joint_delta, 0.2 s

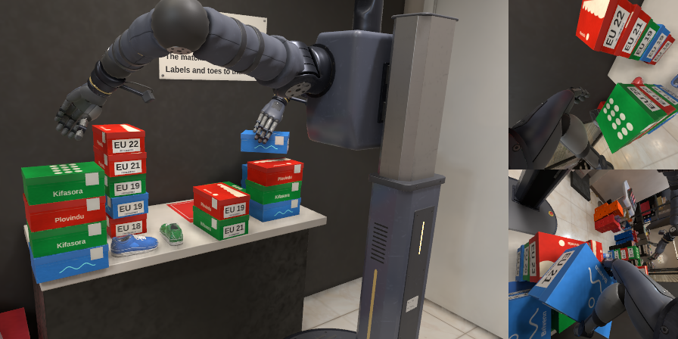R joints 67 35 -66 92 101 -76 -92, 523 -61 274, 35 22 -91, -69 72 -9, 96, tips 15 -15 121, 21 111 120, 4 108 124, -12 107 122, -28 104 102. L joints 55 111 -65 112 62 -48 3, 386 637 337, -6 56 -83, -99 6 11, 96, tips 15 26 115, 21 -119 116, 4 -119 117, -12 -120 113, -28 -114 95. Torso joints 654. Base. Camera -664 855 508, 78 -57 -23, -58 -81 4

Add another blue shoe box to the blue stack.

R511503507455482524539499t496510502i500494502m500490502r501493502l500500500 L500500499500499501501500t500500500i500500500m500499501r500500500l499498498 B500500500
